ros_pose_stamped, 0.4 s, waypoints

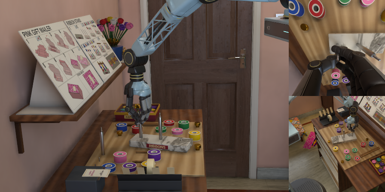R 771 -2 136, 1 1 -100, -88 47 0, 0, tips 0 0 172, 30 -7 172, 0 17 180, -30 8 178. Camera 800 1702 680, -3 -97 -25, -100 5 -4
pose: {position: {x: 0.7713, y: -0.0021, z: 0.1363}, orientation: {x: -0.516, y: 0.857, z: 0.003, w: 0.008}}
gripper: {position: 0.0000}
thumb: {thumb_x: 0.0000, thumb_y: -0.0005, thumb_z: 0.1718}
index: {index_x: 0.0303, index_y: -0.0075, index_z: 0.1721}
middle: {middle_x: 0.0000, middle_y: 0.0172, middle_z: 0.1804}
ring: {ring_x: -0.0303, ring_y: 0.0077, ring_z: 0.1778}

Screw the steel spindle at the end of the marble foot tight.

pose: {position: {x: 0.7694, y: -0.0028, z: 0.1517}, orientation: {x: -0.518, y: 0.856, z: 0.002, w: 0.001}}
gripper: {position: 0.0616}
thumb: {thumb_x: 0.0000, thumb_y: -0.0441, thumb_z: 0.1754}
index: {index_x: 0.0303, index_y: 0.0437, index_z: 0.1776}
middle: {middle_x: 0.0000, middle_y: 0.0410, middle_z: 0.1775}
ring: {ring_x: -0.0303, ring_y: 0.0401, ring_z: 0.1779}
